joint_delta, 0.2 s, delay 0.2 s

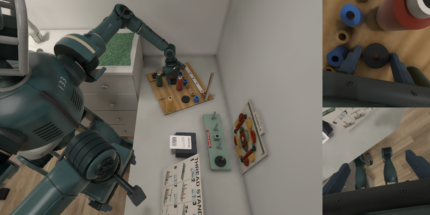R joints 112 32 -87 105 -68 99 -105, 399 -99 374, 0 0 -100, 0 -100 0, 110. L joints 86 99 -125 87 103 -44 -49, 273 596 23, 15 -8 -99, -50 -87 -1, 57. Torso joints 278. Base. Camera 553 -143 858, -26 51 -82, 91 41 -4

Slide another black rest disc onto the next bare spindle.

L501508510507494490503487 B500500500
